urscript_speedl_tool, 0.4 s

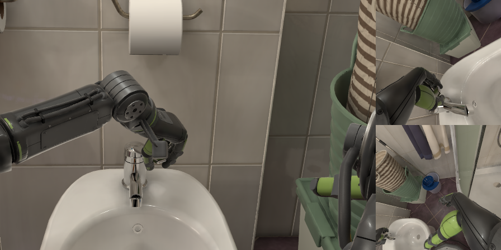R 179 308 414, -27 60 76, 91 42 -1, 96, tips 15 -12 123, 21 106 124, 4 106 125, -13 107 122, -28 104 102. L -23 636 988, -19 94 29, -83 0 -56, 15, tips 15 -32 124, 21 -62 126, 4 -62 126, -12 -62 122, -27 -64 109. Camera 1120, 3 49 87, 100 -5 0

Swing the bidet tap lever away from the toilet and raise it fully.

speedl(in_tool([0.000, 0.000, 0.000, 0.00, 0.00, 0.00]), a=5) # right
rq_move(0) # right
set_thumb([0.000, 0.000, 0.000]) # right
set_index([0.000, 0.000, 0.000]) # right
set_middle([0.000, 0.000, 0.000]) # right
set_ring([0.000, 0.000, 0.000]) # right
set_little([0.000, 0.000, 0.000]) # right
speedl(in_tool([-0.014, -0.001, -0.021, -0.01, 0.09, 0.00]), a=5) # left
rq_move(236) # left
set_thumb([0.002, 0.005, 0.002]) # left
set_index([0.000, 0.027, -0.002]) # left
set_middle([0.000, 0.013, -0.001]) # left
set_ring([0.001, 0.007, 0.002]) # left
set_little([0.000, 0.027, 0.000]) # left
